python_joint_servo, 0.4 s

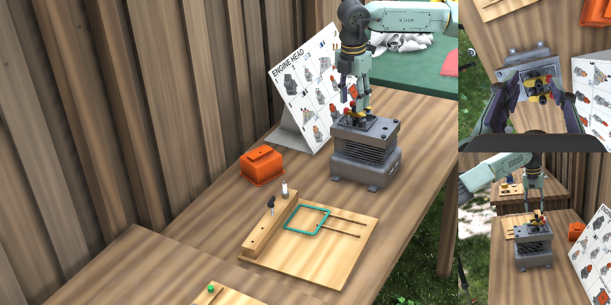R joints 48 115 -69 107 -60 101 146, 636 89 259, 0 -1 -100, 99 16 0, 52. Torso joints 618. Base. Camera -440 1065 1088, 73 -39 -56, -53 -84 -11
arm.servo_j([0.843, 2.012, -1.211, 1.860, -1.043, 1.760, 2.557])
arm.gripper.move(0.052)
torso.move(0.618)
base.move(0.000, 0.000, 0.000)

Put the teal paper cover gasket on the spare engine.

arm.servo_j([0.715, 1.884, -1.135, 1.931, -1.131, 1.842, 1.877])
arm.gripper.move(0.109)
